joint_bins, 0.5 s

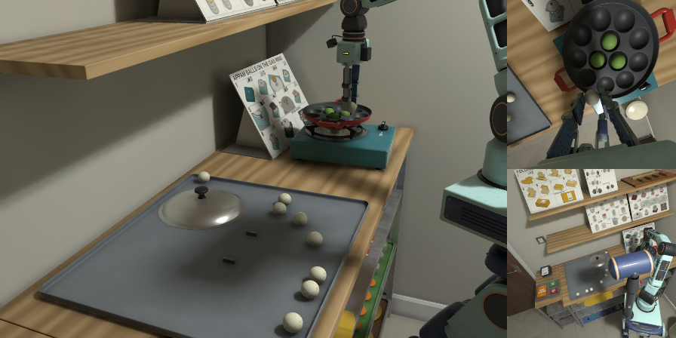R joints 31 29 42 89 -20 70 -5, 540 -6 196, -1 1 -100, 32 -95 -1, 32. Torso joints 352. Base. Camera -445 1084 595, 74 -55 -39, -60 -80 -2

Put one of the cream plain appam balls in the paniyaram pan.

133 142 124 126 119 119 134 59 129 128 128 128
